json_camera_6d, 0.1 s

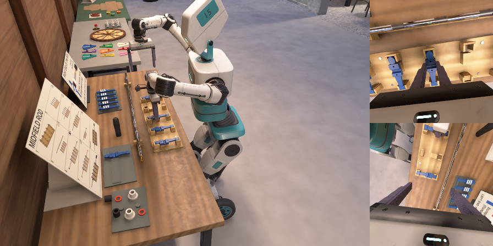R -257 -347 1740, 2 81 59, -94 22 -27, 128. L -171 -42 1674, 3 80 59, -26 -57 78, 31. Base. Camera 994, -2 -81 -59
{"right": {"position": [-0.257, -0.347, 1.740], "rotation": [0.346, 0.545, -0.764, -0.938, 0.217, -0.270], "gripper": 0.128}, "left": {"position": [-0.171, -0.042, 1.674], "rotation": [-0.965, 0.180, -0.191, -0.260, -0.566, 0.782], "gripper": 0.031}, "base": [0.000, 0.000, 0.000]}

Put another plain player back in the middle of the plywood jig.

{"right": {"position": [-0.257, -0.346, 1.740], "rotation": [0.347, 0.543, -0.764, -0.938, 0.218, -0.271], "gripper": 0.128}, "left": {"position": [-0.171, -0.040, 1.675], "rotation": [-0.965, 0.174, -0.195, -0.260, -0.567, 0.781], "gripper": 0.044}, "base": [0.000, 0.000, 0.000]}
